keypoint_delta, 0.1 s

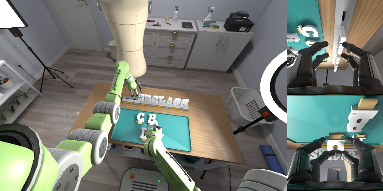R 72 756 296, 10 75 65, -99 4 11, 48, tips 18 -31 146, 18 33 146, -18 6 140, -18 -6 140. L -40 687 548, 38 93 -5, 11 1 99, 34, tips 18 25 146, 18 -25 146, -18 -25 146, -18 26 147. Base. Camera 839, 0 79 61, 100 0 0

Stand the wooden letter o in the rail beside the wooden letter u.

R474498521485462539515464532t500523494i500466489m500497499r500503499 L501477487498506473498489466t500501501i500500500m500499500r500500499 B500500500
